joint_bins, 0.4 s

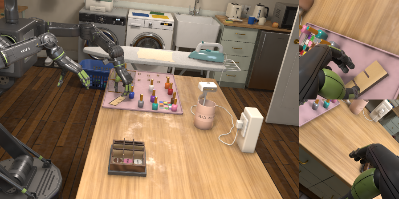R joints 141 86 -120 131 84 -74 39, 387 -314 1057, 0 0 -100, 99 15 0, 96, tips 15 -12 123, 21 106 124, 4 106 125, -13 107 122, -28 104 102. L joints 92 13 -100 68 85 -59 26, 584 5 906, -19 12 -97, -83 52 22, 35, tips 15 -22 124, 24 -72 125, 6 -71 125, -10 -40 66, -21 -39 60. Torso joints 397. Base. Camera 644 -1650 1626, 6 91 -41, 99 -2 11

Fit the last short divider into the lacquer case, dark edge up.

128 128 128 127 129 128 127 255 128 128 128 128 128 128 128 128 128 128 128 128 128 128 128 130 153 120 175 86 162 172 92 128 128 128 128 128 128 128 128 128 128 128 128 128 128 128 127 128 128 128
